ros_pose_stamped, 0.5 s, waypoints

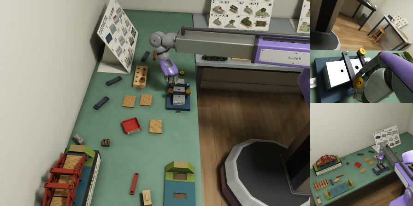R 724 -141 79, 0 0 -100, -64 77 0, 22, tips 15 29 122, 24 64 123, 6 66 123, -8 31 78, -18 32 70. Base. Camera 758 807 975, 3 -66 -75, -100 -7 2
pose: {position: {x: 0.7240, y: -0.1413, z: 0.0787}, orientation: {x: -0.342, y: 0.940, z: 0.000, w: 0.001}}
gripper: {position: 0.0217}
thumb: {thumb_x: 0.0149, thumb_y: 0.0285, thumb_z: 0.1225}
index: {index_x: 0.0237, index_y: 0.0644, index_z: 0.1226}
middle: {middle_x: 0.0061, middle_y: 0.0662, middle_z: 0.1226}
ring: {ring_x: -0.0083, ring_y: 0.0314, ring_z: 0.0779}
little: {little_x: -0.0181, little_y: 0.0320, little_z: 0.0702}
base: {forward: 0.0000, left: 0.0000, turn_left: 0.000}

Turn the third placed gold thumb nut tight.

pose: {position: {x: 0.7244, y: -0.1429, z: 0.0783}, orientation: {x: -0.081, y: 0.997, z: 0.000, w: -0.001}}
gripper: {position: 0.0035}
thumb: {thumb_x: 0.0159, thumb_y: 0.0421, thumb_z: 0.1177}
index: {index_x: 0.0227, index_y: 0.0603, index_z: 0.1217}
middle: {middle_x: 0.0061, middle_y: 0.0598, middle_z: 0.1204}
ring: {ring_x: -0.0083, ring_y: 0.0304, ring_z: 0.0739}
little: {little_x: -0.0161, little_y: 0.0310, little_z: 0.0662}
base: {forward: -0.0002, left: 0.0000, turn_left: 0.000}
